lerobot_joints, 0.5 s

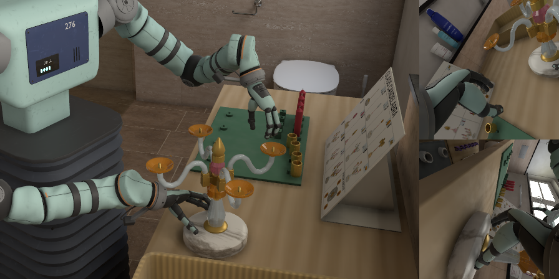R joints 40 29 -68 94 4 -27 -4, 468 35 36, 80 14 -59, -11 99 8, 79, tips 2 -6 103, 13 88 104, 3 85 105. L joints 28 39 -8 113 74 -107 50, 494 256 190, -1 -1 -100, -97 26 0, 42, tips 13 -13 104, 20 -67 105, 5 -67 105. Torso joints 290. Base. Camera 1036 -834 818, -47 74 -48, 84 55 2
{"right_j1.pos": 39.6, "right_j2.pos": 28.9, "right_j3.pos": -68.5, "right_j4.pos": 93.8, "right_j5.pos": 3.6, "right_j6.pos": -26.6, "right_j7.pos": -4.4, "right_grip.pos": 99, "right_thumb_x.pos": 2.5, "right_thumb_y.pos": -5.8, "right_thumb_z.pos": 103.3, "right_index_x.pos": 12.8, "right_index_y.pos": 87.6, "right_index_z.pos": 104.0, "right_middle_x.pos": 2.7, "right_middle_y.pos": 84.7, "right_middle_z.pos": 105.5, "left_j1.pos": 28.0, "left_j2.pos": 39.0, "left_j3.pos": -7.6, "left_j4.pos": 113.4, "left_j5.pos": 74.1, "left_j6.pos": -106.8, "left_j7.pos": 49.8, "left_grip.pos": 52, "left_thumb_x.pos": 12.8, "left_thumb_y.pos": -12.8, "left_thumb_z.pos": 104.4, "left_index_x.pos": 20.0, "left_index_y.pos": -66.8, "left_index_z.pos": 105.3, "left_middle_x.pos": 5.4, "left_middle_y.pos": -67.3, "left_middle_z.pos": 105.0, "t1.pos": 290.2, "forward.pos": 0.0, "left.pos": 0.0, "turn_left.pos": 0.0}

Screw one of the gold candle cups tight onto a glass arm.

{"right_j1.pos": 39.7, "right_j2.pos": 28.7, "right_j3.pos": -68.8, "right_j4.pos": 92.6, "right_j5.pos": 3.7, "right_j6.pos": -26.0, "right_j7.pos": -4.5, "right_grip.pos": 97, "right_thumb_x.pos": 12.5, "right_thumb_y.pos": -6.2, "right_thumb_z.pos": 104.5, "right_index_x.pos": 17.8, "right_index_y.pos": 85.5, "right_index_z.pos": 105.1, "right_middle_x.pos": 3.1, "right_middle_y.pos": 84.4, "right_middle_z.pos": 105.4, "left_j1.pos": 25.5, "left_j2.pos": 38.1, "left_j3.pos": -4.0, "left_j4.pos": 100.9, "left_j5.pos": 58.4, "left_j6.pos": -97.8, "left_j7.pos": 52.2, "left_grip.pos": 54, "left_thumb_x.pos": 12.8, "left_thumb_y.pos": -11.6, "left_thumb_z.pos": 104.5, "left_index_x.pos": 20.0, "left_index_y.pos": -67.2, "left_index_z.pos": 105.3, "left_middle_x.pos": 5.4, "left_middle_y.pos": -67.0, "left_middle_z.pos": 104.7, "t1.pos": 289.8, "forward.pos": 0.1, "left.pos": -0.1, "turn_left.pos": 0.0}
